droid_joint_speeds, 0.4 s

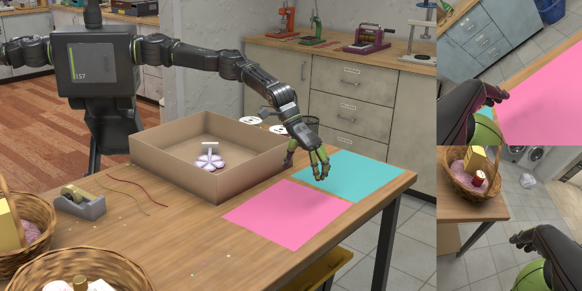R joints 72 79 -45 130 -103 88 -132, 397 -310 244, 0 0 -100, 100 0 0, 96, tips 15 -12 123, 21 106 124, 4 106 125, -13 107 122, -28 104 102. L joints 82 64 -87 42 75 -50 32, 546 688 91, 4 -3 -100, -69 -73 -1, 96, tips 15 12 123, 21 -103 125, 4 -106 126, -13 -107 121, -28 -104 102. Torso joints 375. Camera 1760 453 699, -92 0 -40, 0 100 -1

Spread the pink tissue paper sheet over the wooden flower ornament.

[0.00, 0.00, 0.00, 0.00, 0.00, 0.00, 0.00, 0.00, 0.000, 0.000, 0.000, 0.000, 0.000, 0.000, 0.000, 0.000, 0.000, 0.000, 0.000, 0.000, 0.000, 0.000, 0.000, -0.10, -0.03, 0.02, -0.06, 0.04, 0.08, -0.01, 0.00, 0.000, 0.000, 0.000, 0.000, 0.000, 0.000, 0.000, 0.000, 0.000, 0.000, 0.000, 0.000, 0.000, 0.000, 0.000, 0.000]
